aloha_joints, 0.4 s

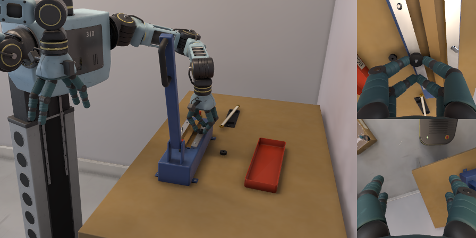R joints -3 120 23 132 -55 84 137, 329 -261 305, 0 0 -100, 0 100 0, 112, tips 19 -66 131, 19 66 131, -19 66 131, -19 -66 131. L joints 63 63 -74 117 -109 93 -125, 414 272 97, 0 12 -99, -100 -5 0, 17, tips 19 16 130, 19 -18 130, -19 -5 127, -19 5 127. Torso joints 710. Base. Camera 1034 -813 640, -51 77 -38, 82 57 3
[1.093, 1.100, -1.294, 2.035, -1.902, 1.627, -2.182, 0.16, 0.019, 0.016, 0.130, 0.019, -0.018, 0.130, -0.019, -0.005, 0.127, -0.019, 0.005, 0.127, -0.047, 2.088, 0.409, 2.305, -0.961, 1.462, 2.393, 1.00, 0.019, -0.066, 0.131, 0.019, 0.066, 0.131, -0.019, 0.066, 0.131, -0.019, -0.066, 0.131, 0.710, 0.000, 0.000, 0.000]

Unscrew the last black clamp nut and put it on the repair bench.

[1.026, 1.080, -1.207, 1.998, -1.803, 1.675, -1.188, 0.03, 0.019, 0.002, 0.125, 0.019, 0.005, 0.121, -0.019, 0.004, 0.122, -0.019, -0.004, 0.122, -0.049, 2.089, 0.410, 2.305, -0.961, 1.462, 2.393, 1.00, 0.019, -0.066, 0.131, 0.019, 0.066, 0.131, -0.019, 0.066, 0.131, -0.019, -0.066, 0.131, 0.710, 0.000, 0.000, 0.000]
